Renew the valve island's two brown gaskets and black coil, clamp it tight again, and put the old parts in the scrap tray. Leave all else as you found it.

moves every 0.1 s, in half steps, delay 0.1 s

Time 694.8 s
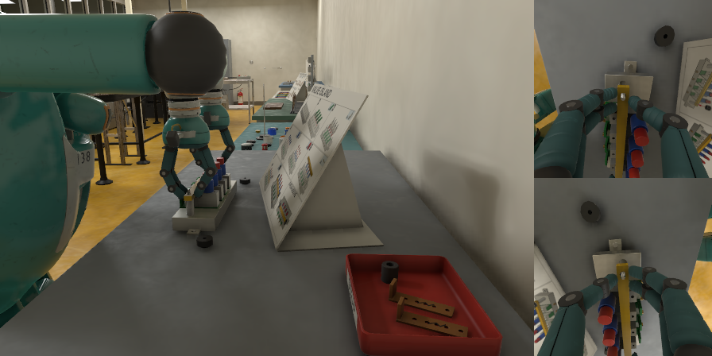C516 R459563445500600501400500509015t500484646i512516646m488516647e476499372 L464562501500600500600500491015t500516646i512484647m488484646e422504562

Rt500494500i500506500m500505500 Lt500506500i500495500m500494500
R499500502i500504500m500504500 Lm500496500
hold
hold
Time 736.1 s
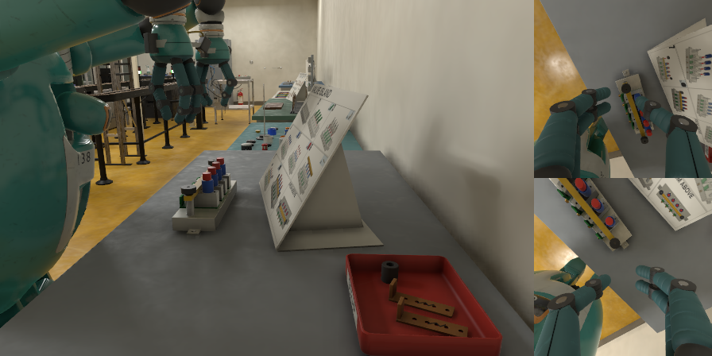C516 R458523433500600500575500433034t500474645i512526647m488525647e472478362 L465523513500600500589500455034t500526646i512475647m488475646e415480565

hold
hold
hold
hold
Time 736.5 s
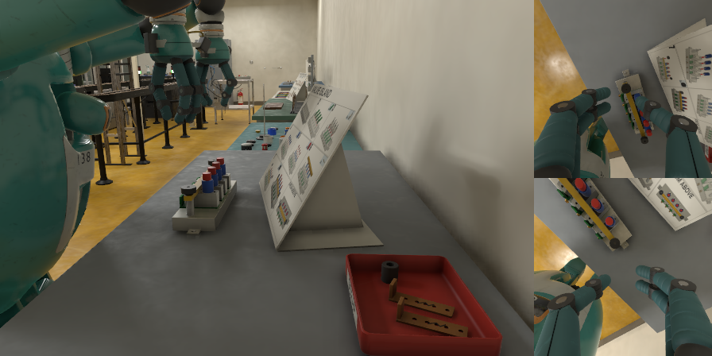C516 R458523433500600500575500433034t500474645i512526647m488525647e472478362 L465523513500600500589500455034t500526646i512475647m488475646e415480565

done
